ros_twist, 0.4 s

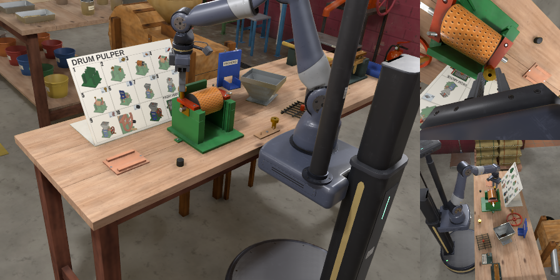R 452 256 189, 0 0 -100, -76 66 0, 27. Base. Camera -574 1116 775, 61 -60 -51, -68 -74 6

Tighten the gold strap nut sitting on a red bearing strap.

twist: {linear: {x: 0.001, y: 0.000, z: 0.000}, angular: {x: 0.00, y: 0.00, z: -0.01}}
gripper: {position: 0.039}
cmd_vel: {linear: {x: 0.000, y: 0.000}, angular: {z: 0.000}}
